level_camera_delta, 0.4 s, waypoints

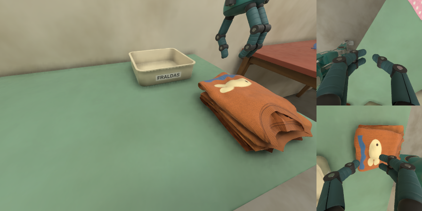R 210 97 332, 11 95 -29, 35 -31 -89, 45, tips 0 -31 145, 12 31 147, -12 30 146. L -460 45 -133, 0 100 0, -76 0 65, 14, tips 0 16 146, 12 -15 147, -12 -15 147. Base. Head -46 41. Camera 246, 0 66 75, 100 0 0

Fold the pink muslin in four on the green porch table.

R488465485515500505500t500499500i500500500m500500500 L500500500500500500499t500500500i500500500m500500500 B500500500
